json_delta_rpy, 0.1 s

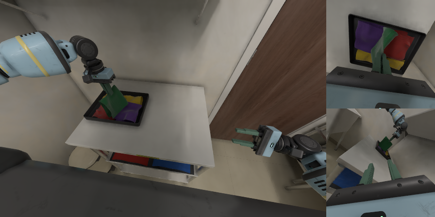R 419 -258 109, 9 99 -6, 51 1 86, 39. L 548 337 156, 0 -7 -100, 0 100 -7, 3. Base. Head 8 50. Camera 176 11 519, 64 9 -76, 15 -99 0

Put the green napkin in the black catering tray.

{"left": {"position": {"x": 0.0, "y": 6.0, "z": -5.7}, "rotation": {"roll": -1.0, "pitch": -0.1, "yaw": 0.0}, "grip": 0.00}}
